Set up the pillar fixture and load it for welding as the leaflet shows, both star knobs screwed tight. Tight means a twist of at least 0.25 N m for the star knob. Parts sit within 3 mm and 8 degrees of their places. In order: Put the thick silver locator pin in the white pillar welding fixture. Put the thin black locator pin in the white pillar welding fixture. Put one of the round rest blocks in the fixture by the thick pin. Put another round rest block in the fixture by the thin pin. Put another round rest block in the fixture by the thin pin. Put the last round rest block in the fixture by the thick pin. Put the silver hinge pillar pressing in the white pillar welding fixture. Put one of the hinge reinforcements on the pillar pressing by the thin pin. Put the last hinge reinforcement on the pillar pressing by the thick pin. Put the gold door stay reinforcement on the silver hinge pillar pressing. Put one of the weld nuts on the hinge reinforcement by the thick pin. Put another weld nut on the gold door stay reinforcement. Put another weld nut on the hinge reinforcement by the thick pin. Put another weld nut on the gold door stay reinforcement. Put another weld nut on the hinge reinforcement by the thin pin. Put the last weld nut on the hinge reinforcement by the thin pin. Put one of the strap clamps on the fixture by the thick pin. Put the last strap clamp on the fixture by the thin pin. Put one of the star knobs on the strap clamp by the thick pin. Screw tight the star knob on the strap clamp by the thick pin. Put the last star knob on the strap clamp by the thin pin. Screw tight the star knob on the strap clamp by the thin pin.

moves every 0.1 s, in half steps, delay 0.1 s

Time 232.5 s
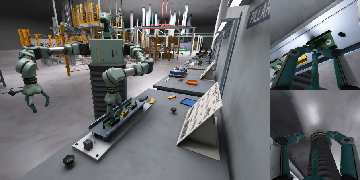C519 R354586428500600500470500595069t500458647i537521647m463521646e322510489 L470596421500600501452501413011t500513646i512493646m488493646e519529471

L502510502
L502508502
hold
hold
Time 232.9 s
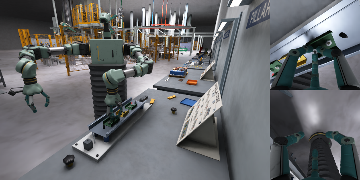C519 R354586428500600500470500595069t500458647i537521647m463521646e322510489 L470598421500600501452501413011t500513646i512493646m488493646e519530471

hold
Lt500492496i490506495m511506494
Lt500496498i496503498m505502498
Lt500501500i501500500m499500500
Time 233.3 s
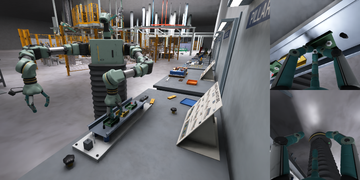C519 R354586428500600500470500595069t500458647i537521647m463521646e322510489 L470598421500600501452501413012t500514646i512493646m487493646e519530471

Lt500502500i502499500m498499500
Lt500503500i503498500m498499500
Lm498499500
Lm498499500
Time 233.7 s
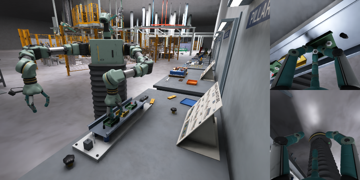C519 R354586428500600500470500595069t500458647i537521647m463521646e322510489 L470598421500600501452501413016t500517646i512492645m486492646e519530471

L502498504i504498501
Lm498498500
Li505498502
Lm497498501
L502488502i505498501
L502474502
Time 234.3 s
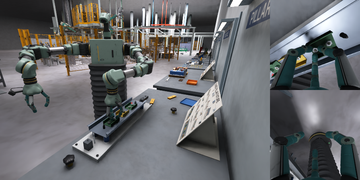C519 R354586428500600500470500595069t500458647i537521647m463521646e322510489 L470598421500600501452501413017t500517646i513492645m486491645e519530471

L502462502i505498501
L502456502i501500501m500500501
L502464504t500501500i499501500
L502478504i498501500
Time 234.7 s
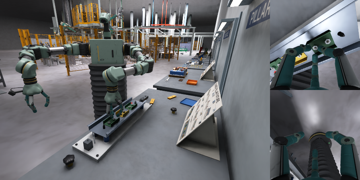C519 R355586428500600500470500595069t500458647i537521647m463521646e322510489 L470591421500600501452501412022t500518646i517490646m483490647e520526470

Lt500501500
hold
hold
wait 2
L500496502
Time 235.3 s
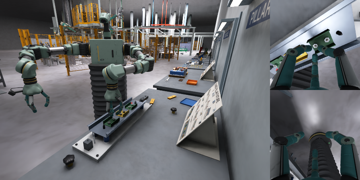C519 R354586428500600500470500595069t500458647i537521647m463521646e322510489 L470591421500600501452501413021t500518646i516491646m484491647e520525470

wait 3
L502488502498500502500t500503500i502499500m498499499
L502480502t500511500i510494500m490495499
L502478502t500519500i517490500m484491500
L502486504498500500500
